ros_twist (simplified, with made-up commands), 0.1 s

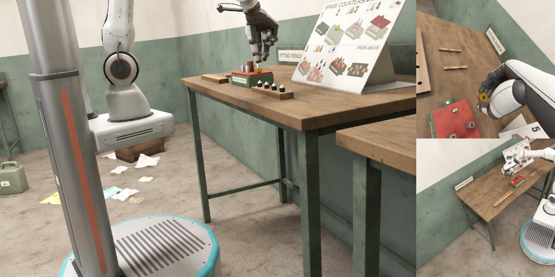R 602 -115 956, 3 0 -100, 90 43 3, 19, tips 20 44 177, 35 84 178, 9 85 177, -14 60 80, -31 59 73. Base. Camera -375 -1227 1058, 50 82 -28, 83 -55 -11

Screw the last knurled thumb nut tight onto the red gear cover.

twist: {linear: {x: -0.190, y: 0.066, z: 0.045}, angular: {x: 0.01, y: 0.00, z: 0.38}}
gripper: {position: 0.004}
thumb: {thumb_x: 0.000, thumb_y: 0.000, thumb_z: 0.000}
index: {index_x: 0.000, index_y: 0.000, index_z: 0.000}
middle: {middle_x: 0.000, middle_y: 0.000, middle_z: 0.000}
ring: {ring_x: 0.000, ring_y: 0.000, ring_z: 0.000}
little: {little_x: 0.000, little_y: 0.000, little_z: 0.000}
cmd_vel: {linear: {x: 0.000, y: 0.000}, angular: {z: 0.00}}
